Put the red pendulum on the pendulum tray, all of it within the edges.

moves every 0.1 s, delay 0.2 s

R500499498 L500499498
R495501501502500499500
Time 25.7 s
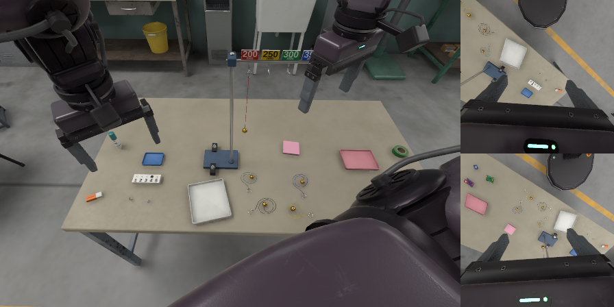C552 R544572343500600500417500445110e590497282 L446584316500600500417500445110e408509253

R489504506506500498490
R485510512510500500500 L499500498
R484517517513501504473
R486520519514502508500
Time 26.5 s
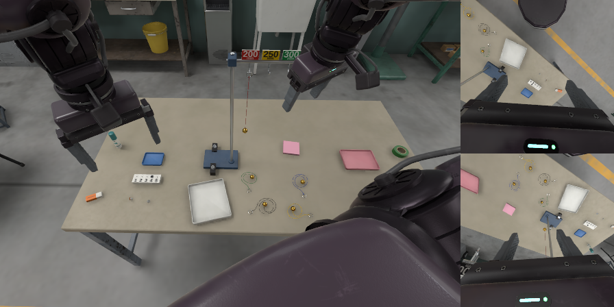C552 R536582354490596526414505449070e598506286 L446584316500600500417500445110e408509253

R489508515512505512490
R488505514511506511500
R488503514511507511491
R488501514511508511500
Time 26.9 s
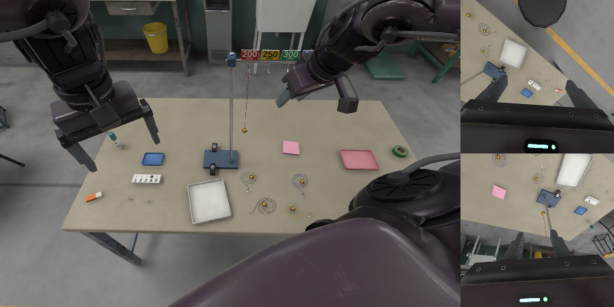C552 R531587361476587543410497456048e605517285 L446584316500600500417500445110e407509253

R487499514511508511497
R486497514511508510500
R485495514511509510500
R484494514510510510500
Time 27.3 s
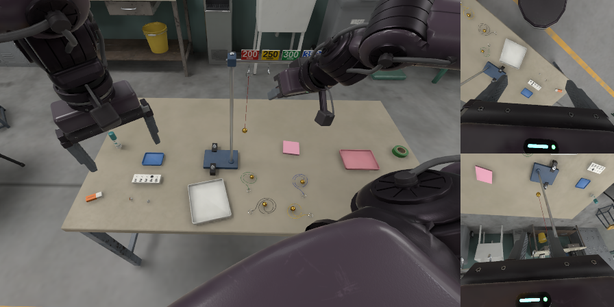C552 R525588368469574559407488466036e607522284 L446584316500600500417500445110e408509253

R483493513510510509500
R482491513510511509500
R481490513510511509500
R484490511509509507500
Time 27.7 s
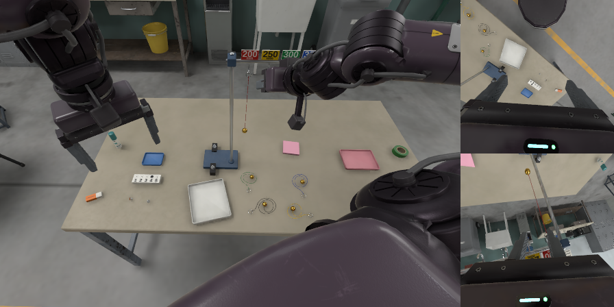C552 R518585375469559575405479478036e607527291 L446584316500600500417500445110e408509253

R488492508507507505500
R492494504504505504500
hold
hold
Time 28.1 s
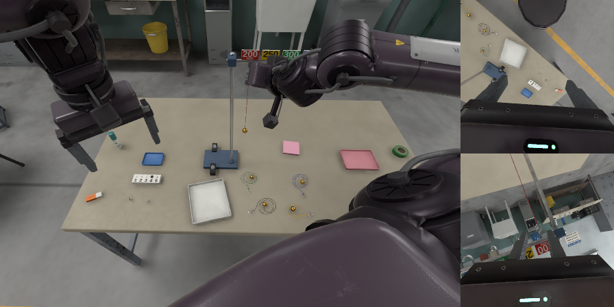C552 R512582380474547584405471487036e605538304 L446584316500600500417500445110e408509252

hold
hold
hold
hold
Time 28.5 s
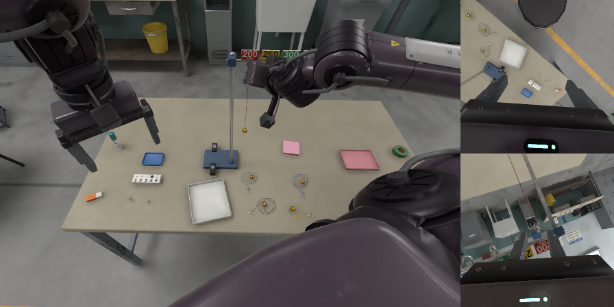C552 R512582380474547585405470488036e604541306 L446584316500600500417500445110e408509253

R499498497
hold
hold
R500499499
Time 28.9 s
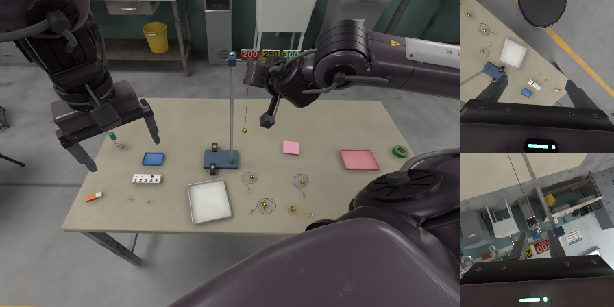C552 R511582380474547585405470488036e604541306 L446584316500600500417500445110e408509252

R498502505
R497506511
R495509515
R495509516
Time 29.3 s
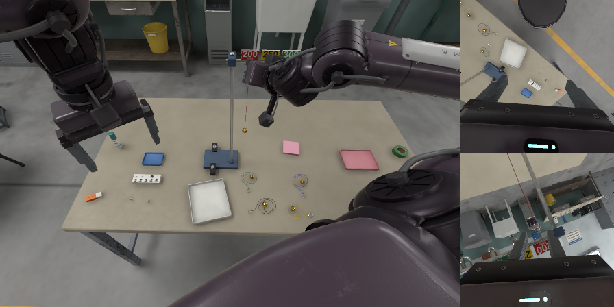C552 R511582382474547585405470488036e604542307 L446584316500600500417500445110e408509253

R495508513
R496505509
R498502505
R499500501
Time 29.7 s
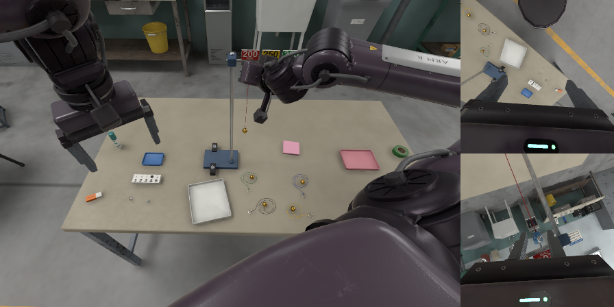C552 R509587389474547585405470488036e602547310 L446584316500600500417500445110e408509252

R499499499
hold
hold
R500499498500500500464
hold
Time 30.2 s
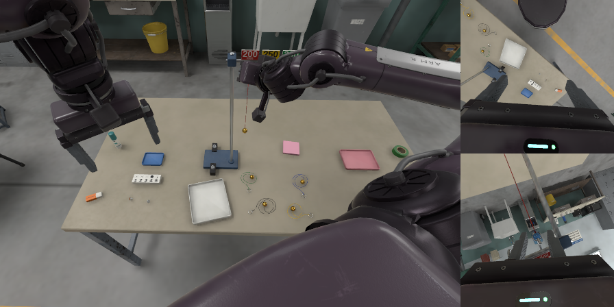C552 R508587391474547585405470488036e601549311 L446584316500600500417500445110e408509252

hold
hold
hold
hold
hold
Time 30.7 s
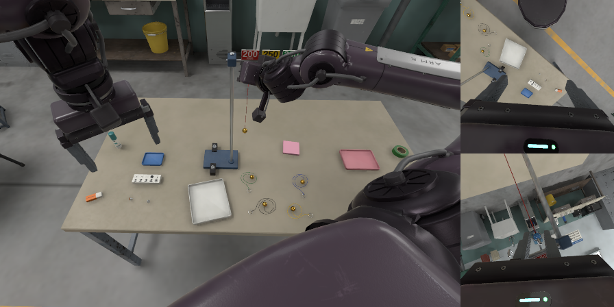C552 R509587391474547585405470488018e601549311 L446584316500600500417500445110e408509252

hold
R500498498
R499496496
R499493494
R500491491
R500489489
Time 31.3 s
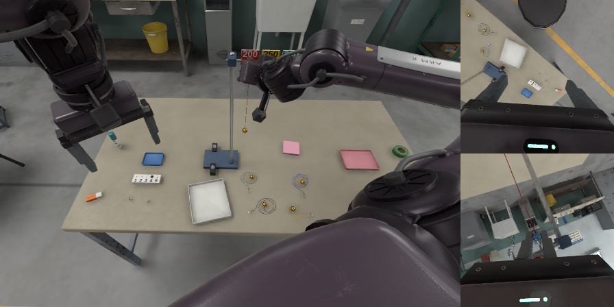C552 R508587390474547585405470488016e601549311 L446584316500600500417500445110e408509252

R499488487
R497490485500499498500
R495494484499498497500
R491499483498496496500
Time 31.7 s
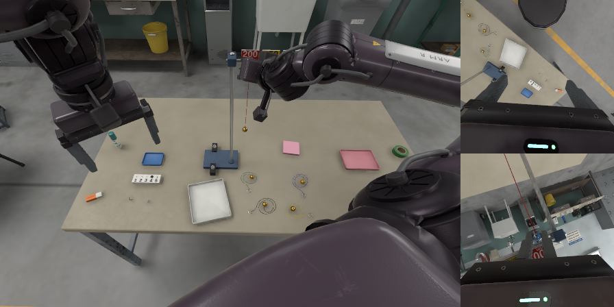C552 R508583386474547585405470488016e601548311 L446584316500600500417500445110e408509252

R488504482498495495500
R485511481497494495500
R483518482497494495500
R479526482498495494500
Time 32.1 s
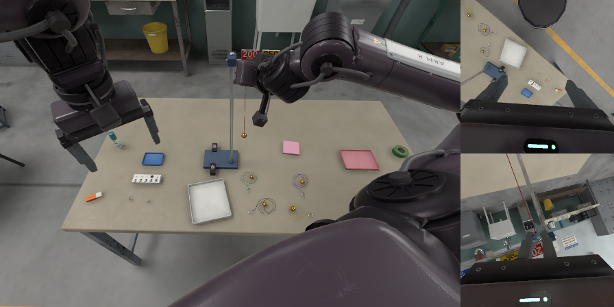C552 R505583380472550582405476483016e599554314 L446584316500600500417500445110e408509253

R476533482498495494500
R473539483497494495500
R472543484497494495500
R472544483497494494500
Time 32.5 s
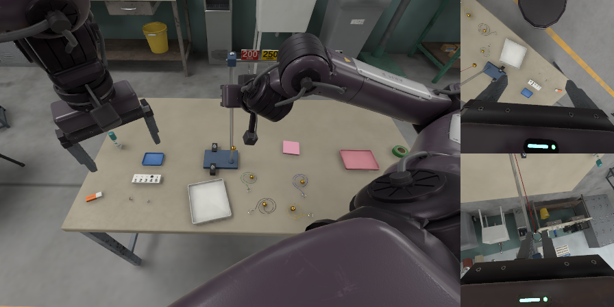C552 R496594372470556577405483475016e591566321 L446584316500600500417500445110e408509253

R471544483497494494500
R473541484498494495500
R476537485498494495500
R479532487497494495500
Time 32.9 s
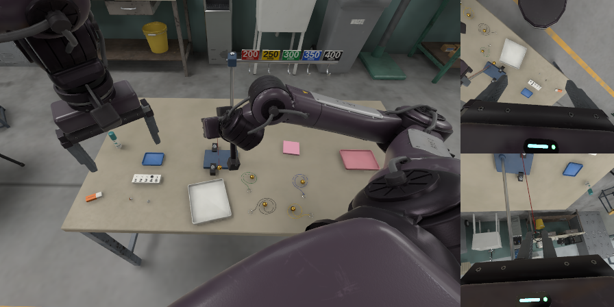C552 R484614366469562572406490467016e582579323 L446584316500600500417500445110e408509252

R482527489497494495500
R485522491498494495500
R488518492498494495500
R491512493498495496500
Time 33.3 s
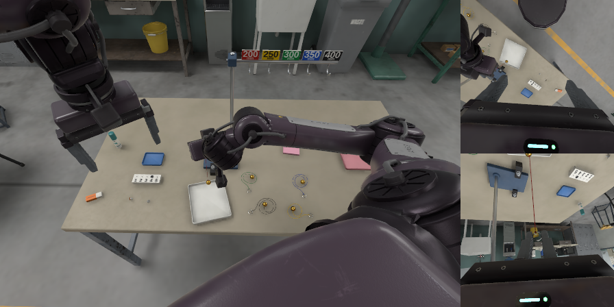C552 R474630361468568566409496460016e577586323 L447584316500600500417500445110e408509253

R494508495498496497500
hold
R499500498
hold
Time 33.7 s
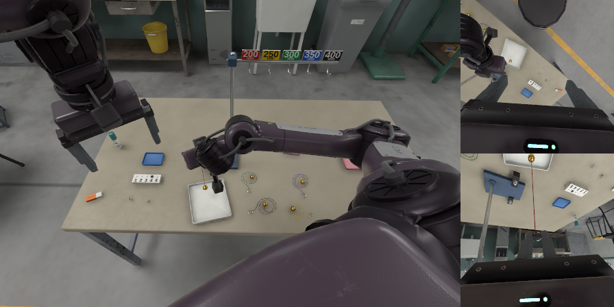C552 R470636358467572562412500453016e573588323 L447584316500600500417500445110e408509252

hold
hold
hold
hold
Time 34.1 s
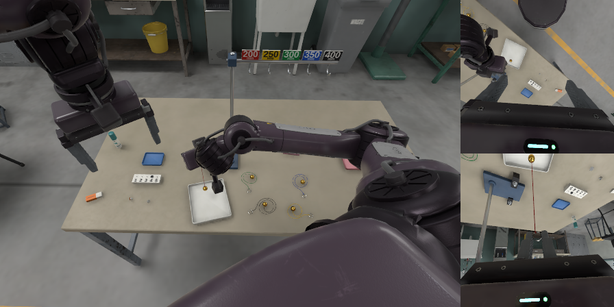C552 R470636358467572561412501452016e573589324 L447584316500600500417500445110e408509253

hold
hold
hold
hold
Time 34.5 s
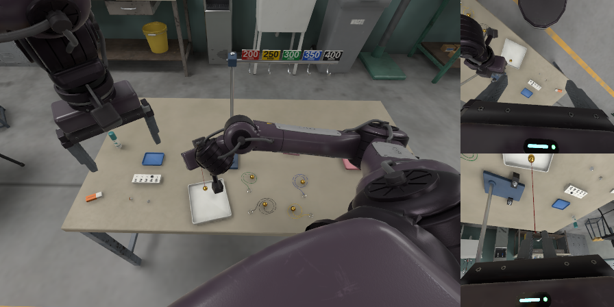C552 R470636358467572561412500452016e573589324 L447584316500600500417500445110e408509253

hold
hold
hold
R500501498
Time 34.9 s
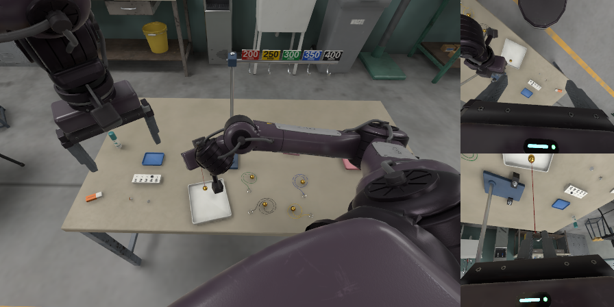C552 R470636358467572561412500452016e573589324 L447584316500600500417500445110e408509253

R500504498499500500500
R500509498
R500514498498500499500
R501520497
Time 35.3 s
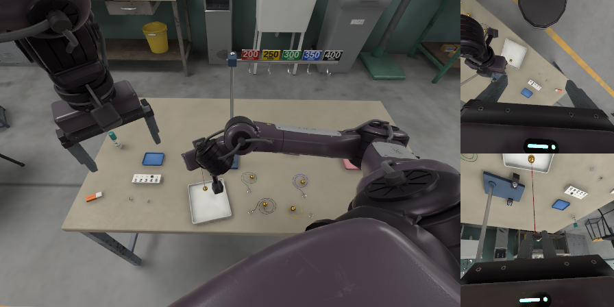C552 R470637358467572561412500452016e573589323 L447584316500600500417500445110e408509253

R501525496497500499500e499498502
R502530495497500498500
R503534493496500498500
R504538490496499498500
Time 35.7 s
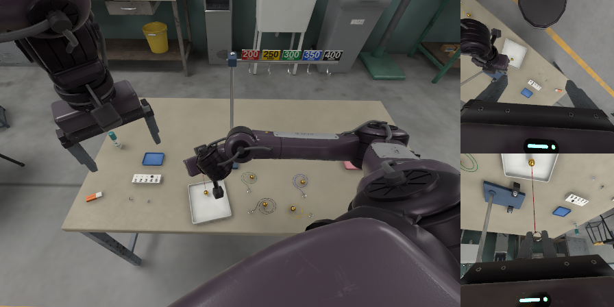C552 R470647358469575558412500453016e573588323 L447584316500600500417500445110e408509253

R504539490496499498500
R504540490496500498500
R505541490496500498500
R504540490495500498500e489509499
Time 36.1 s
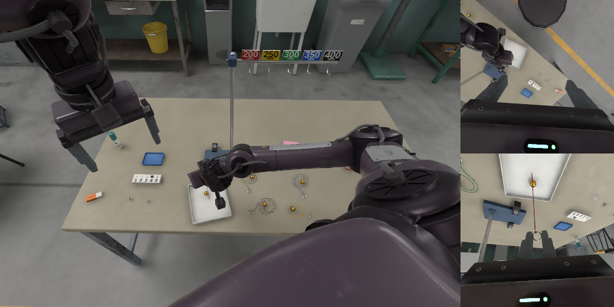C552 R472663355471579553412500452016e572591322 L447584316500600500417500445110e408509253

R504540491495500497500
R504540491496500497500
R505540490496500498500
R504535491496500498500
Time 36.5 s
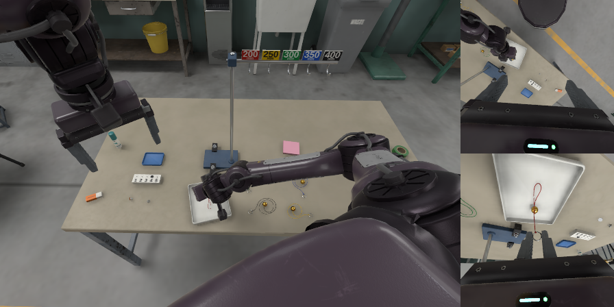C552 R474682351474584548412500452016e568595321 L447584316500600500417500445110e408509253

R504530492497500498500
R502521494498500499500
R501512495498500500500
R501505497
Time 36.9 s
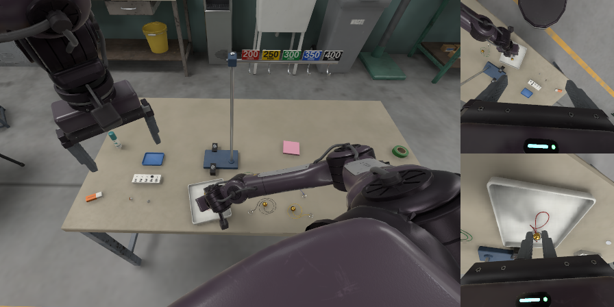C552 R476698348477587543412500452016e564601318 L447584316500600500417500445110e408509253

hold
hold
hold
R500498499500500499520
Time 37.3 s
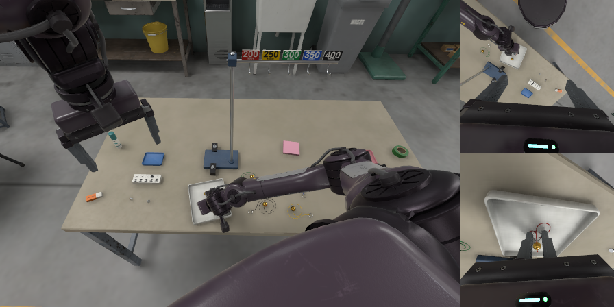C552 R476702347477588541412499452016e563602318 L447584316500600500417500445110e408509253

hold
hold
hold
hold
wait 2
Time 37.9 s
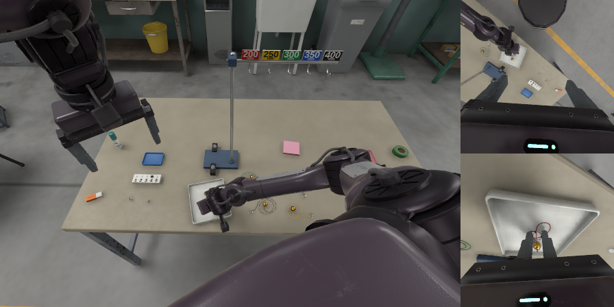C552 R476701347478588541412500452016e563602318 L447584316500600500417500445110e408509253

hold
hold
hold
R500496498e499497503
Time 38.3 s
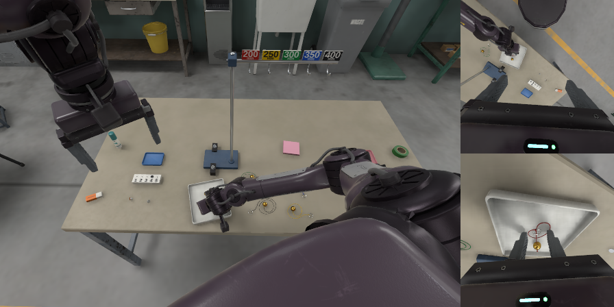C552 R476701347478588541412500452036e562602318 L447584316500600500417500445110e408509253

R501489497
R503479494
R505469491
R505461489500500500524
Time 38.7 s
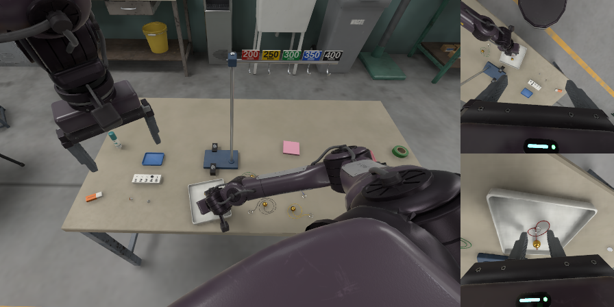C552 R476699347478588541412500452036e563601319 L447584316500600500417500445110e408509253

R506455488e516487503
R506455488
R504461490501500500500
R503474493
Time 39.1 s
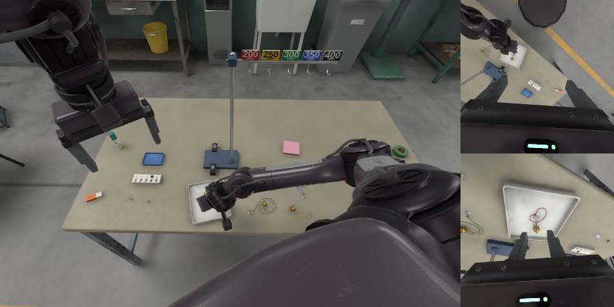C552 R478683342478588541412500452036e571596319 L447584316500600500417500445110e408509253

R501488497
R500497499
hold
hold
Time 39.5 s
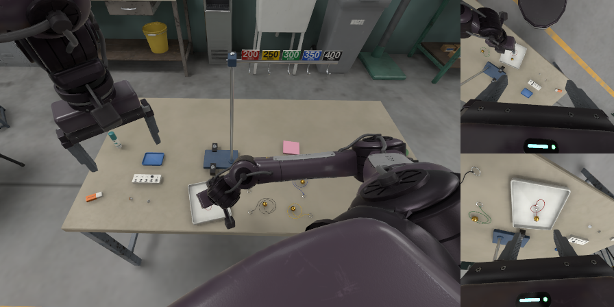C552 R480671340477588542412500452060e574594319 L447584316500600500417500445110e408509253

hold
hold
hold
hold
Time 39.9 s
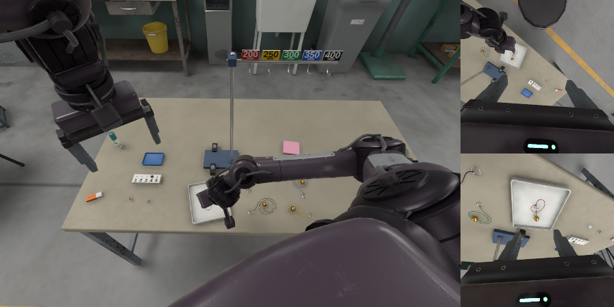C552 R480671340478588542412500452060e574594319 L447584316500600500417500445110e408509253

hold
hold
hold
hold
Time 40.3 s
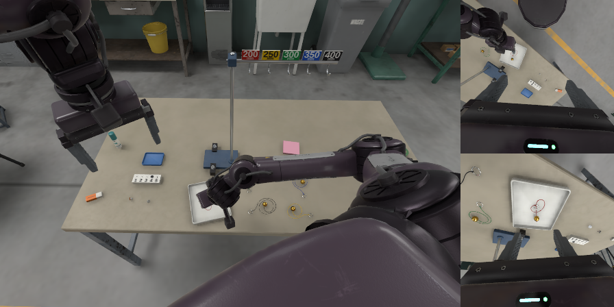C552 R480671340478588542412500452060e574594319 L447584316500600500417500445110e408509253

done
